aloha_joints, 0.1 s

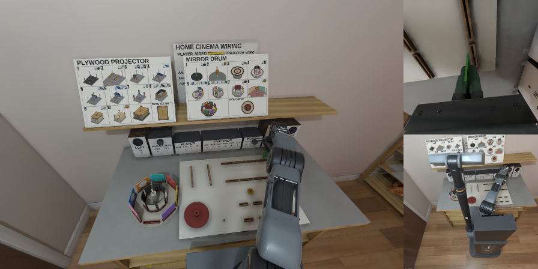R joints 28 68 44 0 68 -119, 615 -299 74, 0 -1 -100, 100 1 0, 2. Torso joints 481. Base. Head -6 39. Camera 25 158 740, 77 -8 -63, -10 -100 0
[0.493, 1.182, 0.760, -0.004, 1.194, -2.073, 0.02, 0.481, 0.000, 0.000, 0.000, -0.100, 0.682]

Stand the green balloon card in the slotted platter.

[0.500, 1.085, 0.863, -0.005, 1.188, -2.027, 0.00, 0.481, 0.000, 0.000, 0.000, -0.100, 0.682]
